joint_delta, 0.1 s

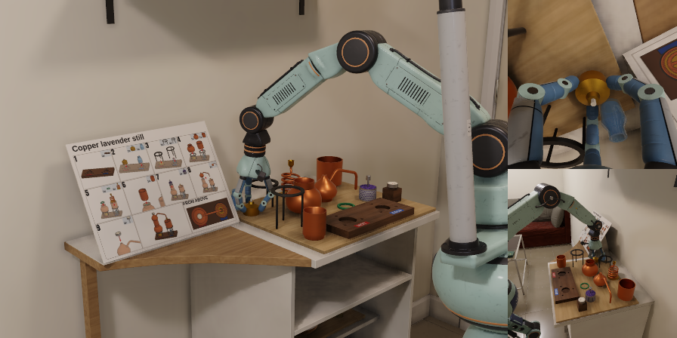R joints -19 44 77 -4 46 -11, 564 197 36, 6 2 -100, 85 53 7, 41, tips 0 -28 147, 25 15 147, -24 14 146. Torso joints 256. Base. Camera -761 1359 640, 72 -64 -27, -66 -75 0

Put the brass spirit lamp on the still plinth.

R499482504501514500485t500508497i489494496m510495497 B500500500
